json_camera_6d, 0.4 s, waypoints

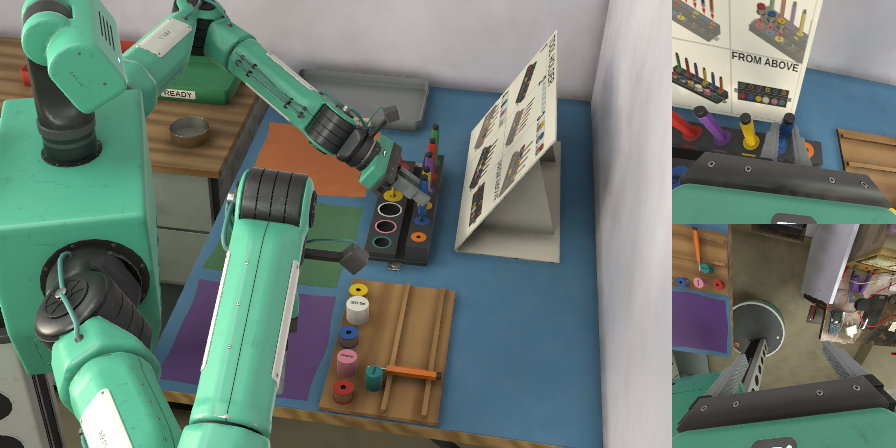R -80 146 1170, -8 80 59, 16 60 -79, 110. L 159 -53 1815, 80 55 23, -19 59 -79, 14. Base. Camera 1158, 0 -80 -60
{"right": {"position": [-0.080, 0.146, 1.170], "rotation": [0.983, -0.038, 0.177, 0.164, 0.597, -0.786], "gripper": 0.110}, "left": {"position": [0.159, -0.053, 1.815], "rotation": [0.567, -0.589, -0.576, -0.186, 0.590, -0.786], "gripper": 0.014}, "base": [0.000, 0.000, 0.000]}

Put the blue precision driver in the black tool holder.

{"right": {"position": [-0.080, 0.146, 1.170], "rotation": [0.983, -0.038, 0.177, 0.164, 0.597, -0.785], "gripper": 0.110}, "left": {"position": [0.159, -0.043, 1.823], "rotation": [0.567, -0.589, -0.576, -0.186, 0.590, -0.786], "gripper": 0.009}, "base": [0.000, 0.000, 0.000]}
